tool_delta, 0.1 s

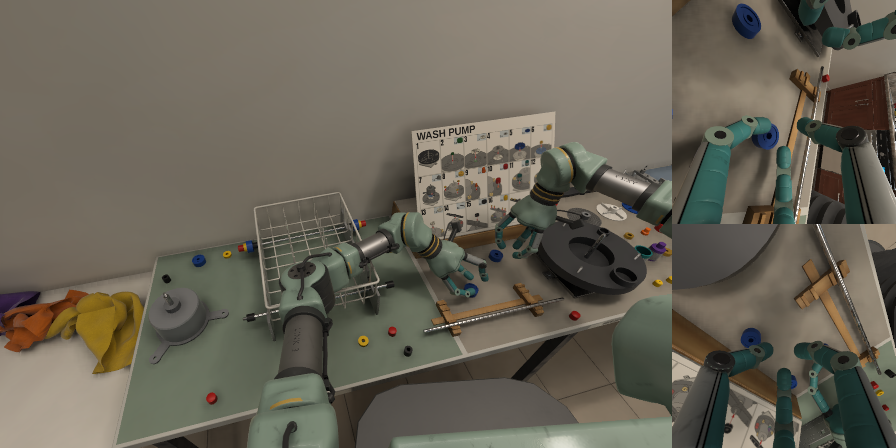R 441 612 545, -14 98 -10, -81 -18 -56, 29, tips 0 -23 147, 19 11 147, -19 11 147. L 336 664 479, 77 62 -18, 60 -79 -13, 35, tips 0 26 147, 22 -13 147, -22 -13 146. Base. Camera 1571, -1 69 72, 100 2 0

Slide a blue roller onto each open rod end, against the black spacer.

R500500500500500500501t500500500i500501500m500500500 L500498502500500500503t500504500i503499500m497498500 B500500500
